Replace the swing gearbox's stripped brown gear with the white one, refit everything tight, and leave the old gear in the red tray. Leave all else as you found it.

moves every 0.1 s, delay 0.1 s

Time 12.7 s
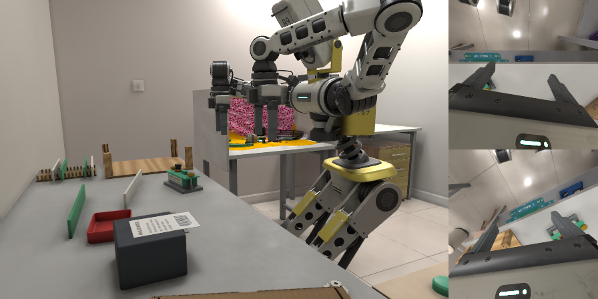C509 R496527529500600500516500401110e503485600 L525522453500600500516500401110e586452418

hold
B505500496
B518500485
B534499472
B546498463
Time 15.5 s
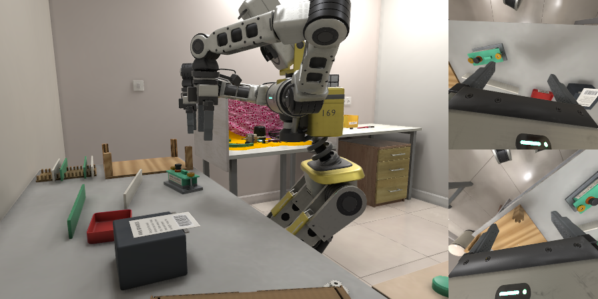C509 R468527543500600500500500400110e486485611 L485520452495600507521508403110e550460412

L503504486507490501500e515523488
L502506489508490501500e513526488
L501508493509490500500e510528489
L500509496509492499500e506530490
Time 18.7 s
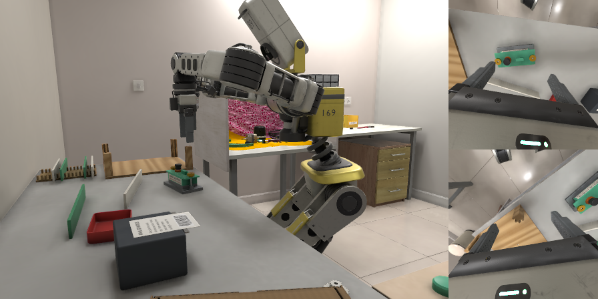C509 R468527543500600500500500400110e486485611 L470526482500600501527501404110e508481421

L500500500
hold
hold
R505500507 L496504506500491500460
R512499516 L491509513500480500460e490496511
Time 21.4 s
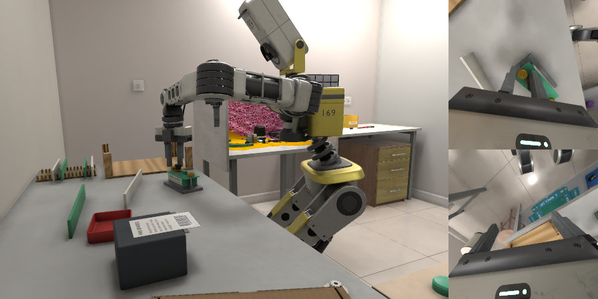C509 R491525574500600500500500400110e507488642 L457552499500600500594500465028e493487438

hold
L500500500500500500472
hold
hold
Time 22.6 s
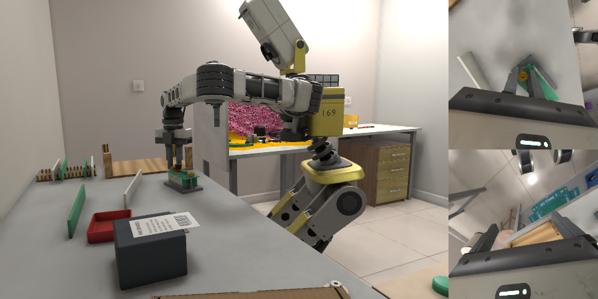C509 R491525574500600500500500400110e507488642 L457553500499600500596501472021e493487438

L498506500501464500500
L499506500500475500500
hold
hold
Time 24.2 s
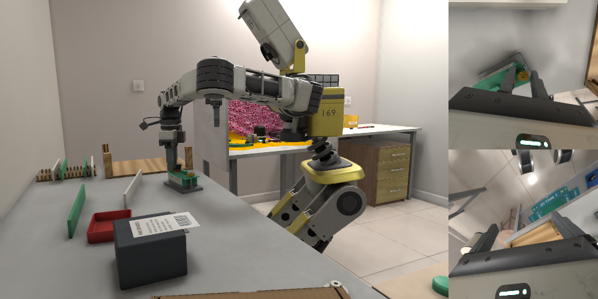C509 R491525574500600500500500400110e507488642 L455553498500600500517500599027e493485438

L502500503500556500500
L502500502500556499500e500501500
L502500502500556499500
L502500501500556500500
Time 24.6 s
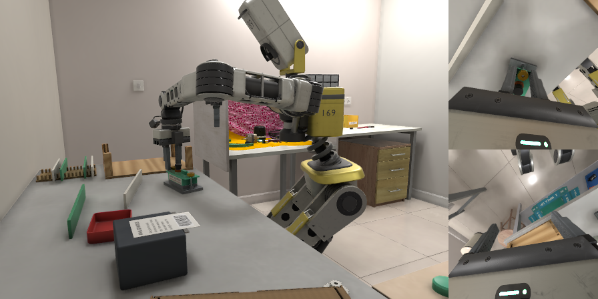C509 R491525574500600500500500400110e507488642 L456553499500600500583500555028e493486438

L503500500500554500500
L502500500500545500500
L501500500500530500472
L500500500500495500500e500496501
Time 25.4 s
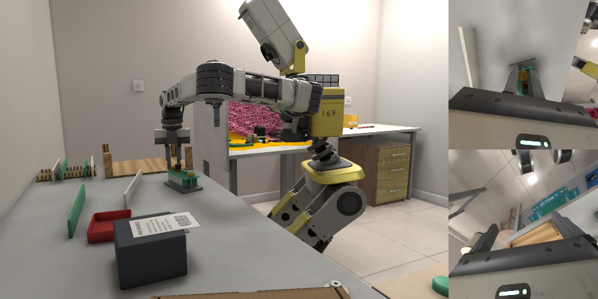C509 R491525574500600500500500400110e507488642 L457552499500600500598500519020e493487438

L498500498500444500500
L498500498500444500500e501494500
L498500497500446500500
L499500497500455501500
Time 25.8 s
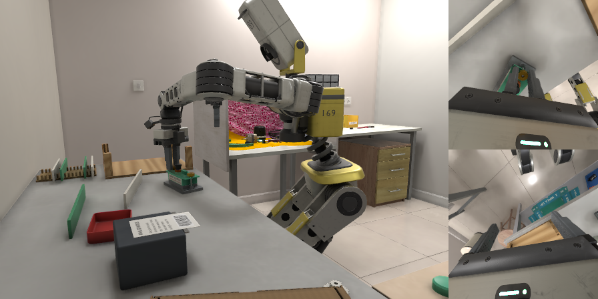C509 R491525574500600500500500400110e507488642 L456552499500600500551500586020e493486438

L499500498500470501510
L500500500500505500508
L500500501500538500500
L501500502500553500500
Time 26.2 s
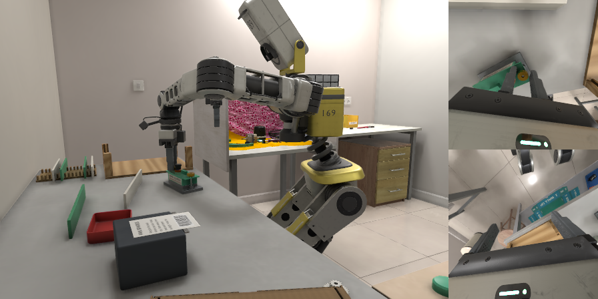C509 R491525574500600500500500400110e507488642 L455552498500600500517500598028e493485438

L501500502500556500500e499502501
L502501502500556500500
L503500502500556500500
L503500501500556500500
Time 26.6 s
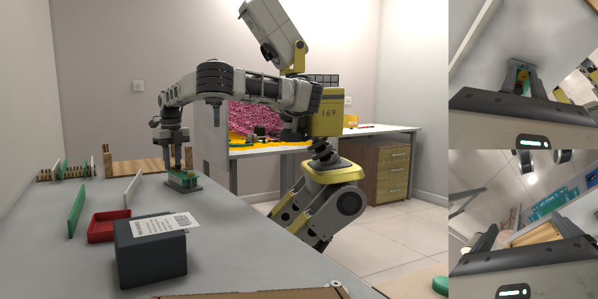C509 R491525574500600500500500400110e507488642 L456552499500600500583500555028e493486438

L502500500500554500500e500500500
L502500500500545500500
L502500500500530500472
L500500500500495500500
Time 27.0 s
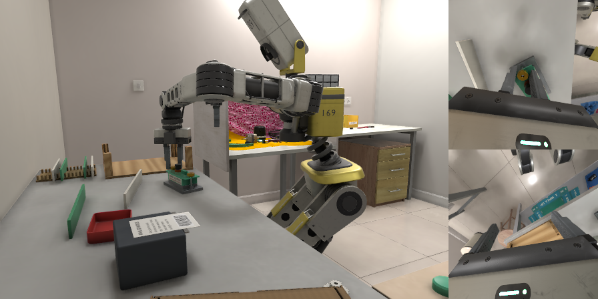C509 R491525574500600500500500400110e507488642 L457552499500600500598500481028e493487438

L498500500500462500500
L497500499500447500500
L497500499500444500500
L497501498500444500500e500494502
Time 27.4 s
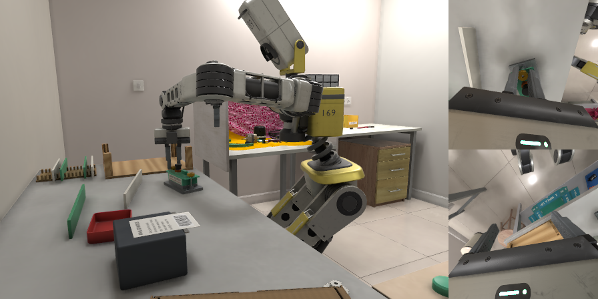C509 R491525574500600500500500400110e507488642 L457552499500600500598500519020e493487438

L498501498500444500500
L498501497499444500500
L498501497499446500500
L499501497500455500500
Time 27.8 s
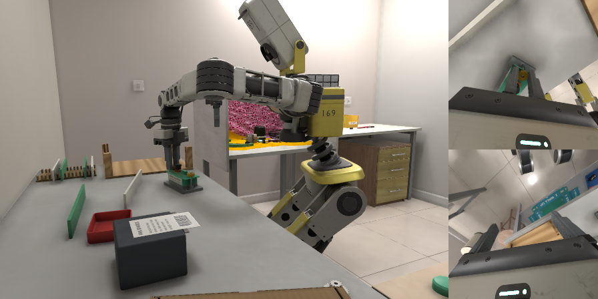C509 R491525574500600500500500400110e507488642 L456552499500600500552500586020e493485438

L499501498500466500500
L499501498500481500500
hold
hold
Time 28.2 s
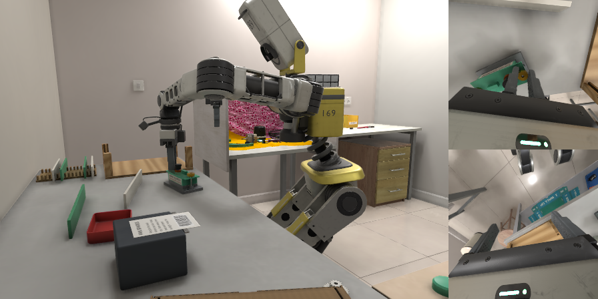C509 R491525574500600500500500400110e507488642 L456552498500600500503500600020e493485438

L500500500500523500510
L500500501500547500509e499501501
L500500502500556500500
L501500503500556501500
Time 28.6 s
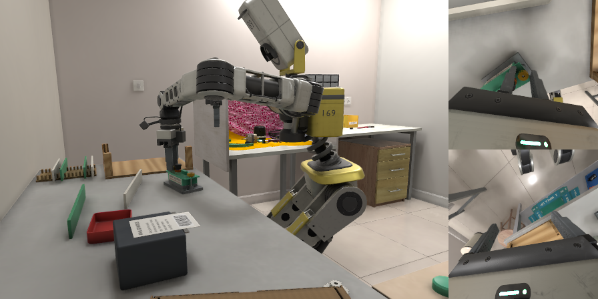C509 R491525574500600500500500400110e507488642 L456552498500600500535500594029e493485438

L502500503500556500500
L503500502500556500500
L503500501500556500500e501501498
L503500500500554500500
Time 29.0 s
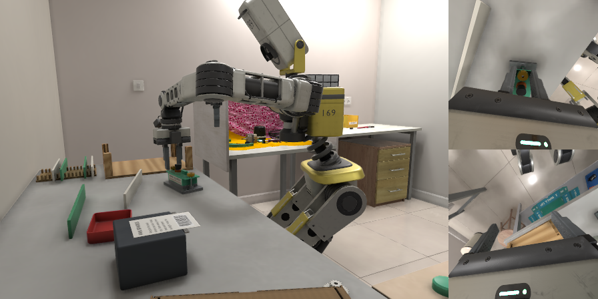C509 R491525574500600500500500400110e507488642 L456552499500600500593500537029e493487438

L502500500500545500500
L501500500500530500471
L499500500500495500500
L498500500500462500500e500496501
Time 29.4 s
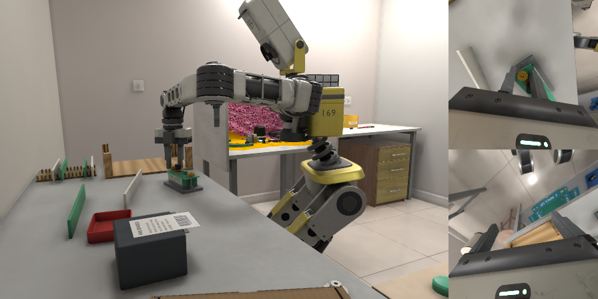C509 R491525574500600500500500400110e507488642 L457552499500600500596500473027e493488437

L497500499500447500500
L497500499500444500500
L497500499500444500500
L498500498500444500500e500494502
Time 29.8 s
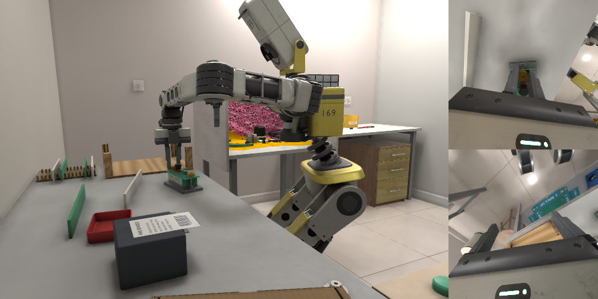C509 R491525574500600500500500400110e507488642 L456552499500600500592500539020e493487438

L498500498500444500500
L498500497500446500500
L499500498500455500500
L499501498500470500510
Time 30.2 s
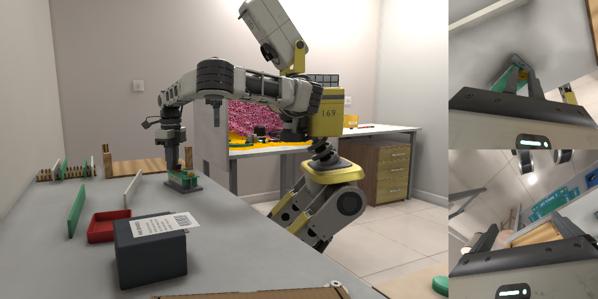C509 R491525574500600500500500400110e507488642 L456552499500600500534500594020e493485438

L500500500500504500509
L500500501500538500500
L501500502500554500500
L501500503500556500500e499501501
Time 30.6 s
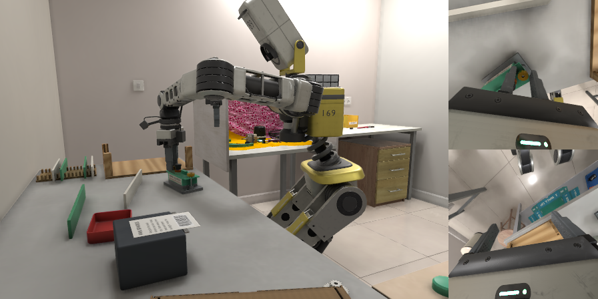C509 R491525574500600500500500400110e507488642 L455552498500600500535500594029e493486438

L502501502500556500500
L503500502500556500500
L503500501500556500500
L502500500500554500500
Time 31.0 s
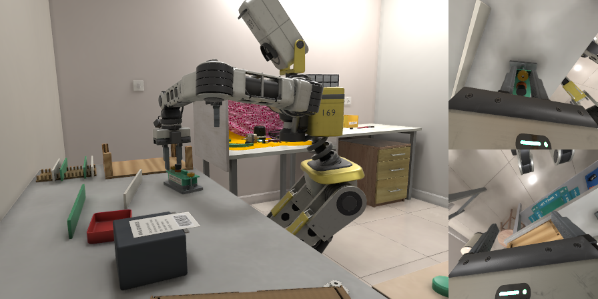C509 R491525574500600500500500400110e507488642 L456552499500600500593500536029e493487438

L502500500500545500500
L502500500500529500471e501499499
L500500500500495500500
L498500500500462500500
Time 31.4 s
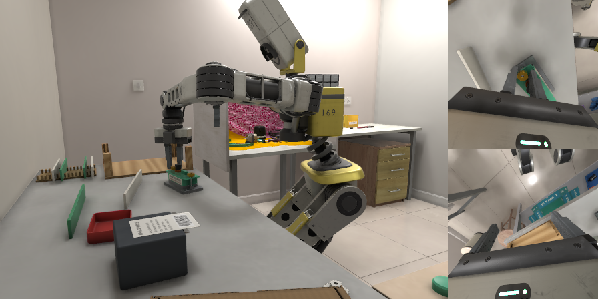C509 R491525574500600500500500400110e507488642 L457552499500600500596500473021e493488437

L497500499500447500500
L497500499500444500500e500495501
L497500498500444500500
L498500498500444500500
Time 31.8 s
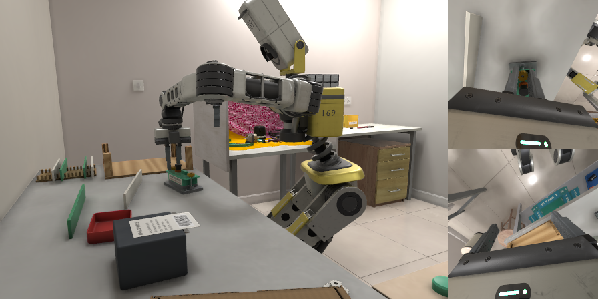C509 R491525574500600500500500400110e507488642 L456552499500600500592500539020e493487438

L498500497500444500500
L499500497500446500500
L499500497500455500500e501495500
L500500498500466500500
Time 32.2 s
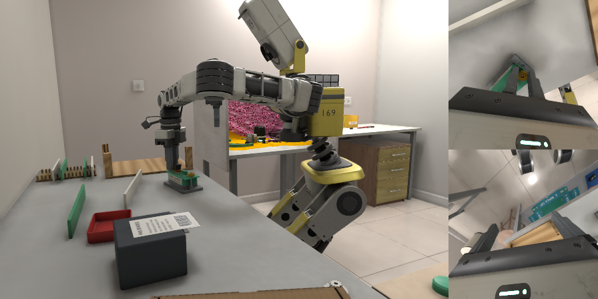C509 R491525574500600500500500400110e507488642 L455552499500600500533500594020e493486438

L500500499500481500500
hold
hold
L500500500500524500510
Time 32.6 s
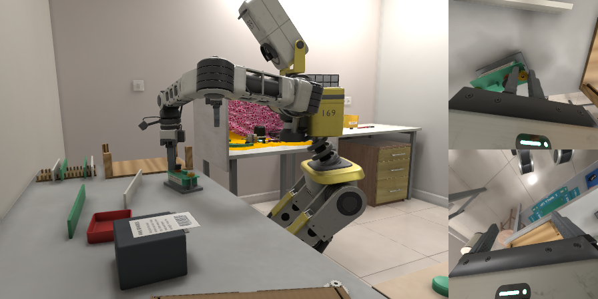C509 R491525574500600500500500400110e507488642 L455552498500600500502500600020e493485438

L501500501500547500509
L501500502500555500500
L501500503500556500500
L502500502500556500500e499499502
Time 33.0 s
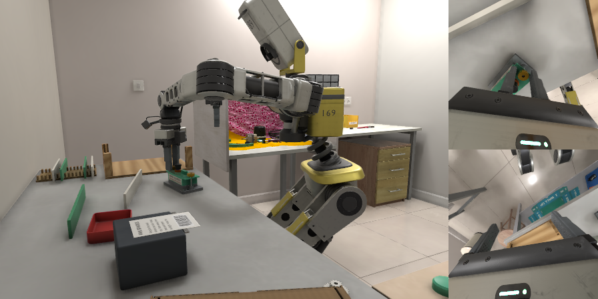C509 R491525574500600500500500400110e507488642 L456552498500600500554500584029e493486438

L503500502500556500500
L503500501500556500500
L503501500500554500500
L502500500500545500500
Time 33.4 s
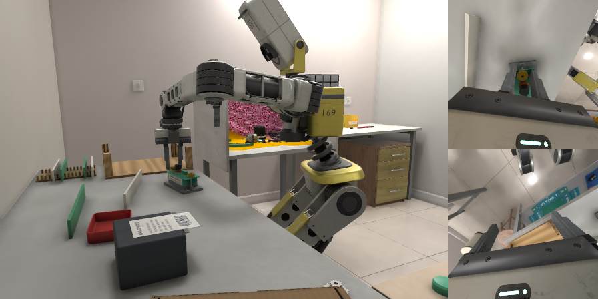C509 R491525574500600500500500400110e507488642 L457552499500600500599500516029e493487438

L501499500500530500471
L499500500500495500500
L498500500500462500500
L497500499500447500500e500496501
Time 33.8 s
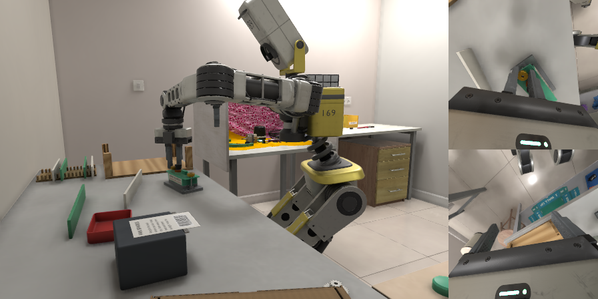C509 R491525574500600500500500400110e507488642 L457552499500600500598500480021e493488437

L497500499500444500500
L497500498500444500500
L497500498500444500500e500496501
L498500498500444500500
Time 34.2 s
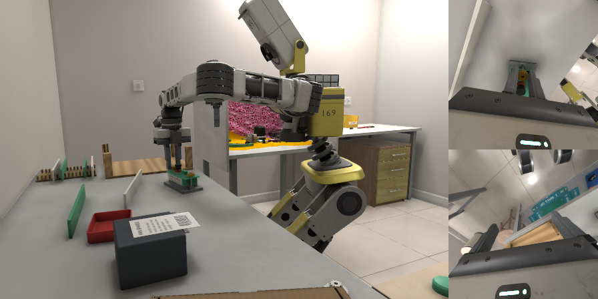C509 R491525574500600500500500400110e507488642 L456552499500600500582500557021e493487438

L498500498500446500500
L498500498500455500500
L499500498500470500510
L499500500500504500509e500497501
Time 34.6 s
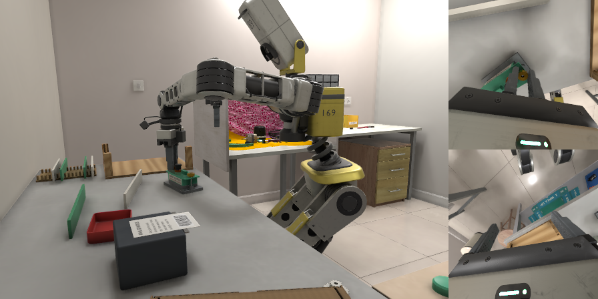C509 R491525574500600500500500400110e507488642 L456552498500600500519500598020e493486438

L500500502500538500500e499499502
L501500502500553500500
L502500502500556500500
L502500502500556500500
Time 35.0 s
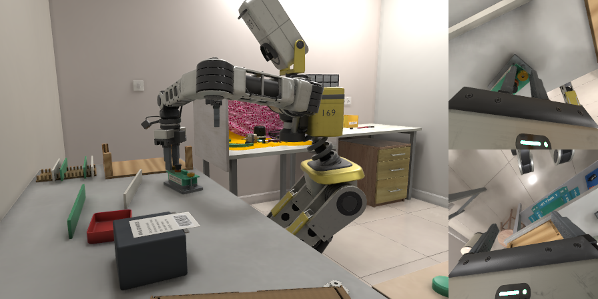C509 R491525574500600500500500400110e507488642 L455552499500600500554500584029e493486438

L503500501500556500500
L503500501500556500500e501501498
L502500501500554500500
L502500500500545500500
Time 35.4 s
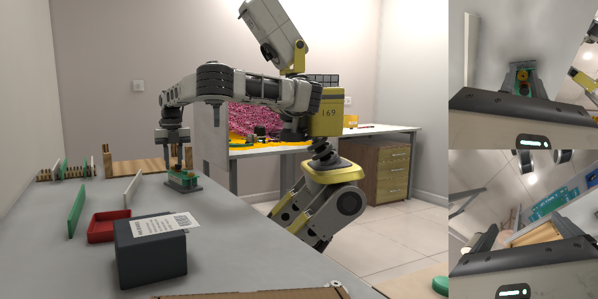C509 R491525574500600500500500400110e507488642 L457552499500600500599500516029e493487438

L502500500500530500471
L500500500500495500500
L498500500500462500500e500496501
L497500499500447500500
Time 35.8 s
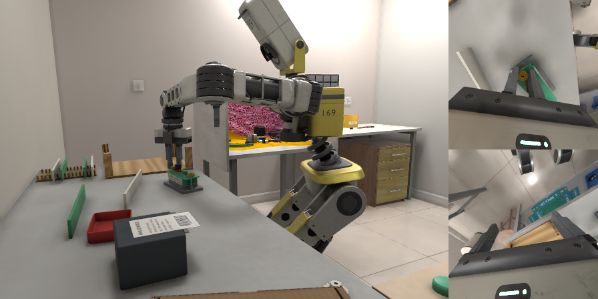C509 R491525574500600500500500400110e507488642 L457552499500600500598500480020e493488437

L497500499500444500500
L497500498500444500500
L497500498500444500500
L498500498500444500500e501494500
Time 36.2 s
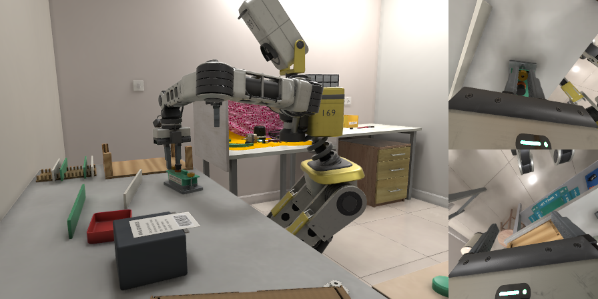C509 R491525574500600500500500400110e507488642 L456552499500600500582500557020e493487438

L498500497500446500500
L499500497500455500500
L499500498500466500500
L499500499500481500500
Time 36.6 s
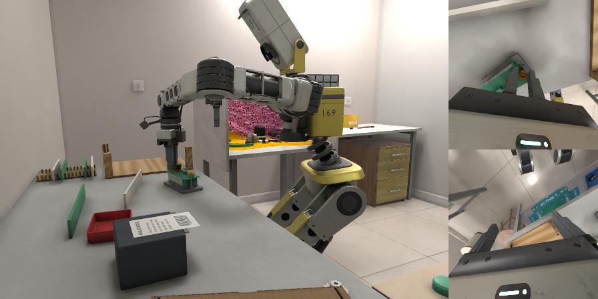C509 R491525574500600500500500400110e507488642 L455552498500600500519500598020e493485438

hold
hold
L500500500500523500510
L500500501500547500509
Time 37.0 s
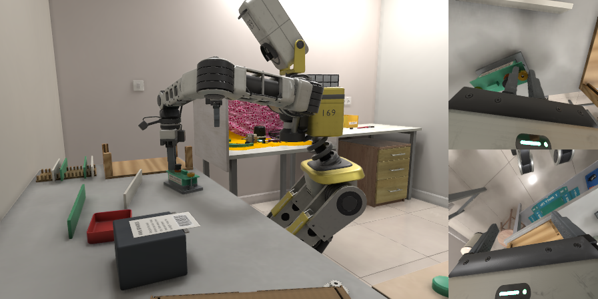C509 R491525574500600500500500400110e507488642 L455552498500600500502500600020e493485438

L501500502500556500500e499500502
L502500503500556500500
L502500503500556500500
L502500502500556500500
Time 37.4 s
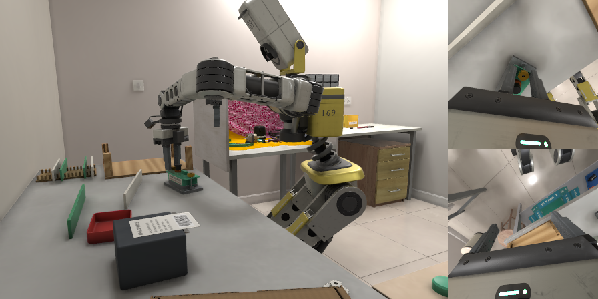C509 R491525574500600500500500400110e507488642 L456552499500600500570500571029e493486438

L503501500500556500500
L503500500500554500500
L502500500500545500500
L501500500500530500471
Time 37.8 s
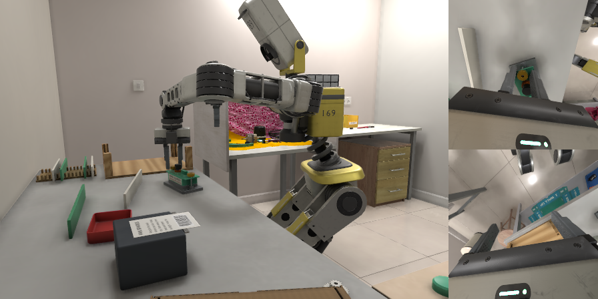C509 R491525574500600500500500400110e507488642 L457552499500600500600500496029e493488437

L500500500500495500500e500496501
L498500500500462500500
L497500500500447500500
L497500499500444500500
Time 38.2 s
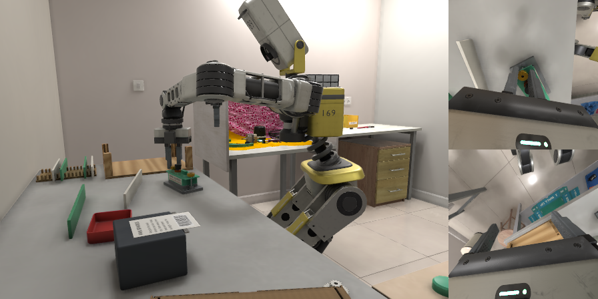C509 R491525574500600500500500400110e507488642 L457552499500600500600500498021e493487438

L497500499500444500500
L498500498500444500500e500496501
L498500498500444500500
L498500497500446500500
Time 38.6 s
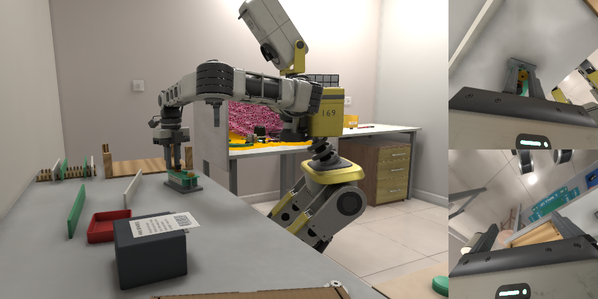C509 R491525574500600500500500400110e507488642 L456552499500600500568500573020e493486438

L499500498500455500500
L499500498500470500510
L500500500500504500509e500497501
L500500501500538500500
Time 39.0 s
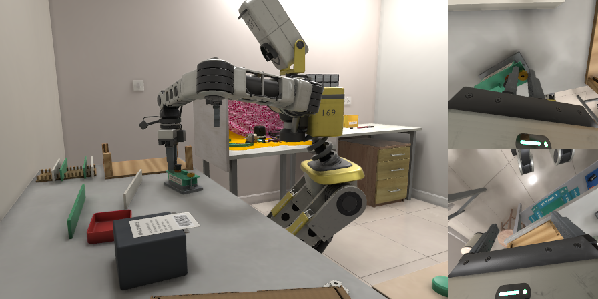C509 R491525574500600500500500400110e507488642 L455552498500600500510500599021e493486438

L501500503500553500500
L502500502500556500500
L502500502500556500500
L502500501500556500500e500501500
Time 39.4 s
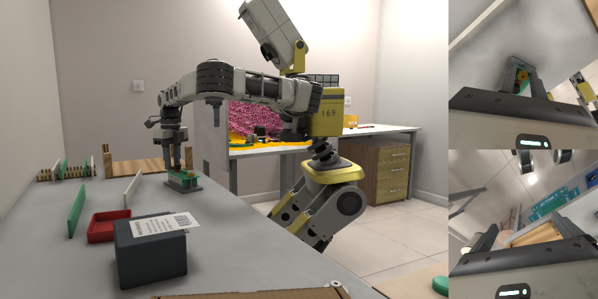C509 R491525574500600500500500400110e507488642 L456552499500600500570500571029e493486438

L502500501500556500500
L503500501500554500500
L503500500500545500500
L501500500500530500471
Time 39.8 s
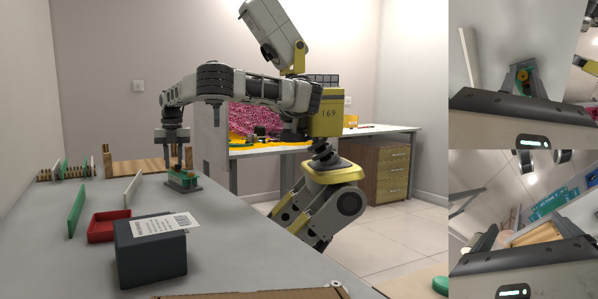C509 R491525574500600500500500400110e507488642 L457552499500600500600500497029e493487438

L499500500500495500500
L498500500500462500500e500496501
L497500500500447500500
L497500499500444500500
